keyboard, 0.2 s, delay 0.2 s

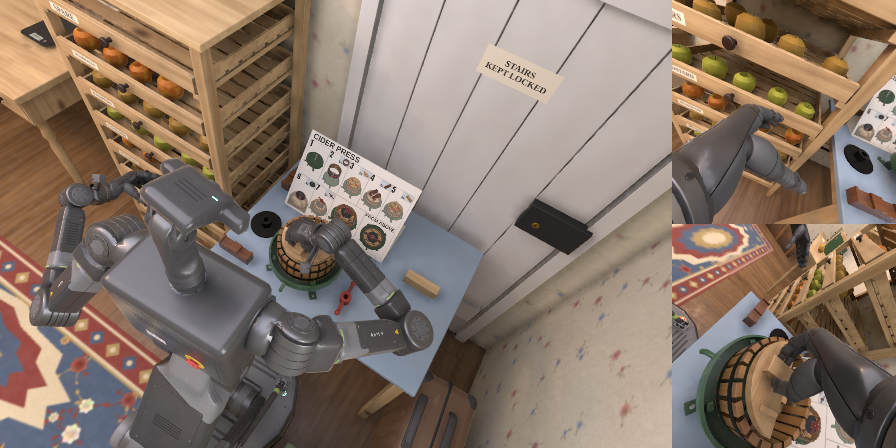R 28 1042 596, 11 98 18, -85 0 53, 25, tips 16 26 124, 23 66 125, 7 66 125, -10 43 56, -22 41 51. L -441 1080 779, 82 57 3, 3 0 -100, 96, tips 15 12 123, 21 -106 124, 4 -106 125, -13 -107 122, -28 -104 102. Base. Camera 1225, 11 83 54, 99 -13 0

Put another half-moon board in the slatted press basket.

R> f26 x15 thumb -1 0 0
